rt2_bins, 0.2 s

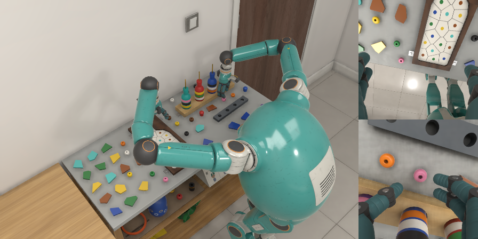R 486 -309 61, 0 0 -100, -19 98 -1, 42, tips 0 -30 146, 12 29 146, -12 29 147. L 476 240 252, 0 0 -100, 0 -100 0, 126, tips 0 75 145, 12 -74 147, -12 -74 147. Base. Camera -371 991 1434, 48 -51 -71, -76 -65 -4

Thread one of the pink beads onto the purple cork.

0 128 128 114 128 128 128 170 128 128 128 128 128 128 128 128 128 128 128 128 128 128 128 0 128 128 128 128 128 128 128 128 128 128 128 128
